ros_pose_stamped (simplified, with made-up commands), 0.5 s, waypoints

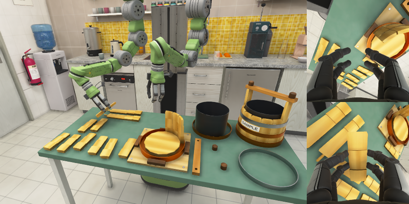R 426 -285 905, 0 58 -81, 68 59 43, 39, tips 18 -27 146, 18 27 146, -18 27 146, -18 -27 146. L 439 24 1006, 0 -12 -99, 80 60 -7, 34, tips 19 25 147, 18 -25 147, -18 -25 147, -18 25 147. Base. Camera 1228 248 1370, -87 -26 -43, -27 96 -4
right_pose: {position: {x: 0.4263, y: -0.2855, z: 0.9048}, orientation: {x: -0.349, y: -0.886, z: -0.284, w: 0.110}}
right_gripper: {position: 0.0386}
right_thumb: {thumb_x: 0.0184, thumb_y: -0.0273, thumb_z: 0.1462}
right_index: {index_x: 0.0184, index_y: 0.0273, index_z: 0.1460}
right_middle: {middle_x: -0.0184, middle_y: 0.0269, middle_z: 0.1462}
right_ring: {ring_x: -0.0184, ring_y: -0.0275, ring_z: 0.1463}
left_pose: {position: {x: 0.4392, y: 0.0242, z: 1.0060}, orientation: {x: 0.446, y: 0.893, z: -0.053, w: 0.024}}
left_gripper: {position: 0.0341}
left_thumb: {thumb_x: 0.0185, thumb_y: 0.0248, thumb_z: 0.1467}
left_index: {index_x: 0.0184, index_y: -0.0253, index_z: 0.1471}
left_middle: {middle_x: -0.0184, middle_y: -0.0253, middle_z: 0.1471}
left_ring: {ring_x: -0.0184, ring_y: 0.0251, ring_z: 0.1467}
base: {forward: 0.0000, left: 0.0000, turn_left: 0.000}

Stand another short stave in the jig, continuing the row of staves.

right_pose: {position: {x: 0.4013, y: -0.1437, z: 0.9273}, orientation: {x: -0.529, y: -0.654, z: -0.420, w: 0.340}}
right_gripper: {position: 0.0237}
right_thumb: {thumb_x: 0.0184, thumb_y: -0.0186, thumb_z: 0.1438}
right_index: {index_x: 0.0184, index_y: 0.0145, index_z: 0.1430}
right_middle: {middle_x: -0.0184, middle_y: 0.0151, middle_z: 0.1432}
right_ring: {ring_x: -0.0184, ring_y: -0.0145, ring_z: 0.1430}
left_pose: {position: {x: 0.4048, y: -0.0413, z: 1.0147}, orientation: {x: 0.124, y: 0.986, z: -0.115, w: 0.011}}
left_thumb: {thumb_x: 0.0185, thumb_y: 0.0249, thumb_z: 0.1467}
left_index: {index_x: 0.0184, index_y: -0.0254, index_z: 0.1471}
left_middle: {middle_x: -0.0184, middle_y: -0.0254, middle_z: 0.1470}
left_ring: {ring_x: -0.0184, ring_y: 0.0252, ring_z: 0.1467}
